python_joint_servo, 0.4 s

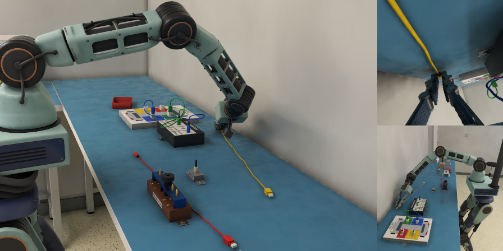R joints 14 72 24 68 -128 -42 -120, 713 214 26, 26 78 -57, -95 32 0, 10. Torso joints 395. Base. Camera -88 -997 479, 46 84 -30, 88 -48 2
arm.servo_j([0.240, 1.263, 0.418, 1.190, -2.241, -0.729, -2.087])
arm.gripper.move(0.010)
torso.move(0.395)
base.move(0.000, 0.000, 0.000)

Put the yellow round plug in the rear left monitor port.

arm.servo_j([0.272, 1.178, 0.432, 1.244, -2.270, -0.747, -2.040])
arm.gripper.move(0.000)
torso.move(0.396)
